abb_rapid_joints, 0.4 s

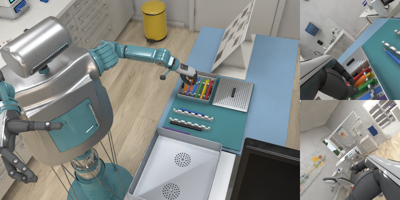R joints 124 38 -65 109 -132 96 -27, 509 -152 706, 83 55 -10, 54 -84 -11, 96, tips 15 -12 123, 21 106 124, 4 106 125. L joints -51 21 58 123 34 -50 18, 164 618 97, 6 21 -98, -74 -64 -18, 0, tips 15 -37 125, 16 -57 125, 6 -44 68. Torso joints 385. Base. Camera 947 -158 1233, -55 36 -75, 63 77 -9
T_ROB_R: MoveAbsJ [124.2,37.9,-65.1,109.3,-131.6,95.5,-26.8], vmax, fine, tool0;
T_ROB_R: g_MoveTo 96.0;
T_ROB_R: Set_thumb [15.0,-12.0,123.1];
T_ROB_R: Set_index [21.2,105.6,124.3];
T_ROB_R: Set_middle [4.0,106.3,125.3];
T_ROB_L: MoveAbsJ [-51.4,20.7,58.2,123.4,34.3,-49.5,17.9], vmax, fine, tool0;
T_ROB_L: g_MoveTo 0.0;
T_ROB_L: Set_thumb [15.3,-36.9,124.6];
T_ROB_L: Set_index [16.3,-56.8,125.1];
T_ROB_L: Set_middle [6.2,-44.0,68.3];
Set_torso [385.2];
Set_base [0.0,0.0,0.0];

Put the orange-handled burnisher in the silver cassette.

T_ROB_R: MoveAbsJ [124.2,37.9,-65.1,109.2,-131.6,95.6,-26.8], vmax, fine, tool0;
T_ROB_L: MoveAbsJ [-54.6,23.0,59.7,114.7,55.3,-45.8,-3.4], vmax, fine, tool0;
T_ROB_L: Set_thumb [16.2,-43.0,122.1];
T_ROB_L: Set_index [17.2,-50.7,123.1];
T_ROB_L: Set_middle [6.1,-43.9,68.6];
Set_base [-0.2,0.1,0.0];
